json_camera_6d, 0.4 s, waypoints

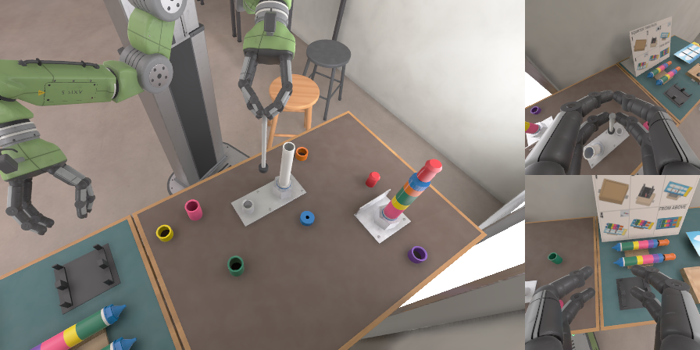R -380 79 526, 29 91 29, -89 37 -26, 53, tips 18 -35 146, 18 35 146, -18 35 146, -18 -35 147. L 4 -120 507, -7 99 9, -100 -8 4, 0, tips 18 7 146, 18 -6 146, -18 -10 147, -18 11 147. Camera 747, 1 -55 -83
{"right": {"position": [-0.380, 0.079, 0.526], "rotation": [0.340, 0.185, -0.922, -0.895, 0.365, -0.257], "gripper": 0.053, "thumb": [0.018, -0.035, 0.146], "index": [0.018, 0.035, 0.146], "middle": [-0.018, 0.035, 0.146], "ring": [-0.018, -0.035, 0.147]}, "left": {"position": [0.004, -0.120, 0.507], "rotation": [-0.042, 0.090, -0.995, -0.996, -0.078, 0.035], "gripper": 0.000, "thumb": [0.018, 0.007, 0.146], "index": [0.018, -0.006, 0.146], "middle": [-0.018, -0.010, 0.147], "ring": [-0.018, 0.011, 0.147]}}

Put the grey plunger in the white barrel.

{"right": {"position": [-0.380, 0.079, 0.526], "rotation": [0.341, 0.185, -0.922, -0.895, 0.365, -0.257], "gripper": 0.054, "thumb": [0.018, -0.035, 0.146], "index": [0.018, 0.035, 0.147], "middle": [-0.018, 0.035, 0.147], "ring": [-0.018, -0.035, 0.147]}, "left": {"position": [0.059, -0.180, 0.494], "rotation": [-0.005, 0.092, -0.996, -1.000, -0.031, 0.002], "gripper": 0.000, "thumb": [0.018, 0.005, 0.145], "index": [0.018, -0.003, 0.145], "middle": [-0.018, -0.003, 0.144], "ring": [-0.018, 0.004, 0.145]}}
